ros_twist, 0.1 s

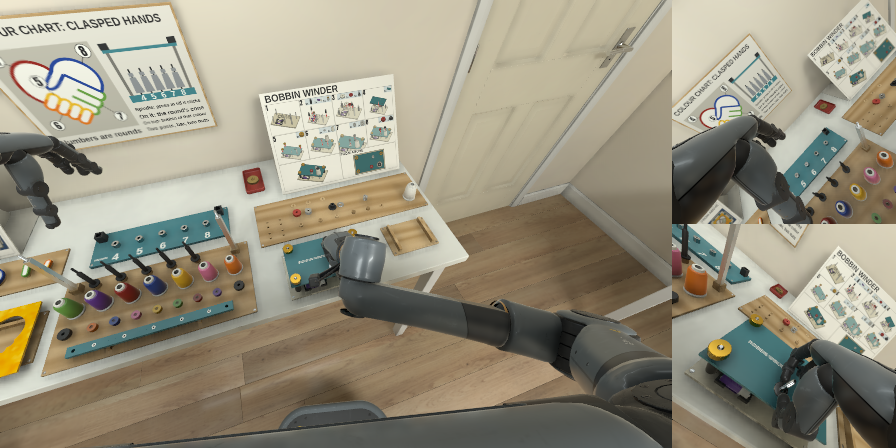R 461 -34 49, 0 0 -100, 97 23 0, 7, tips 17 29 107, 25 61 109, 6 45 65, -13 42 58. L 480 400 324, 0 1 -100, -100 -1 0, 96, tips 17 13 122, 29 -106 123, 6 -107 125, -18 -107 121. Base. Head -5 52. Camera 125 -6 645, 61 -5 -79, -9 -100 0

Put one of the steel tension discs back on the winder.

right_twist: {linear: {x: 0.000, y: 0.000, z: 0.000}, angular: {x: 0.00, y: 0.00, z: 0.00}}
right_gripper: {position: 0.007}
right_thumb: {thumb_x: 0.000, thumb_y: -0.015, thumb_z: 0.000}
right_index: {index_x: 0.000, index_y: 0.015, index_z: 0.005}
right_middle: {middle_x: 0.000, middle_y: 0.000, middle_z: 0.000}
right_ring: {ring_x: 0.000, ring_y: 0.000, ring_z: 0.000}
left_twist: {linear: {x: 0.000, y: 0.000, z: 0.000}, angular: {x: 0.00, y: 0.00, z: 0.00}}
left_gripper: {position: 0.096}
left_thumb: {thumb_x: 0.000, thumb_y: 0.000, thumb_z: 0.000}
left_index: {index_x: 0.000, index_y: 0.000, index_z: 0.000}
left_middle: {middle_x: 0.000, middle_y: 0.000, middle_z: 0.000}
left_ring: {ring_x: 0.000, ring_y: 0.000, ring_z: 0.000}
cmd_vel: {linear: {x: 0.000, y: 0.000}, angular: {z: 0.00}}
head: {pan: 0.00, tilt: 0.00}
